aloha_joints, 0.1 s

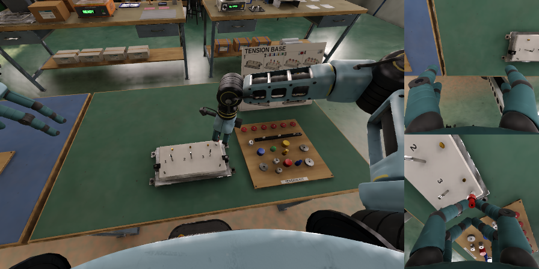R joints 103 39 -113 111 -85 74 -80, 428 -128 104, 0 -1 -100, 86 -51 0, 6, tips 19 -11 130, 19 11 131, -19 6 129, -19 -6 129. L joints 110 80 -81 113 -75 115 -54, 378 362 311, 0 0 -100, 0 -100 0, 112, tips 19 66 131, 19 -66 131, -19 -66 131, -19 66 131. Torso joints 688. Base. Camera 125 -9 570, 57 -8 -82, -13 -99 0
[1.925, 1.393, -1.420, 1.966, -1.305, 2.003, -0.935, 1.00, 0.019, 0.066, 0.131, 0.019, -0.066, 0.131, -0.019, -0.066, 0.131, -0.019, 0.066, 0.131, 1.805, 0.681, -1.965, 1.937, -1.489, 1.292, -1.395, 0.05, 0.019, -0.011, 0.130, 0.019, 0.011, 0.131, -0.019, 0.006, 0.129, -0.019, -0.006, 0.129, 0.688, 0.000, 0.000, 0.000]

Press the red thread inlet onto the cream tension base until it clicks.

[1.925, 1.395, -1.420, 1.966, -1.304, 2.003, -0.936, 1.00, 0.019, 0.066, 0.131, 0.019, -0.066, 0.131, -0.019, -0.066, 0.131, -0.019, 0.066, 0.131, 1.762, 0.421, -1.895, 1.793, -1.451, 1.292, -1.313, 0.00, 0.019, -0.004, 0.128, 0.019, 0.000, 0.126, -0.019, 0.001, 0.126, -0.019, -0.001, 0.126, 0.687, 0.000, 0.000, 0.000]
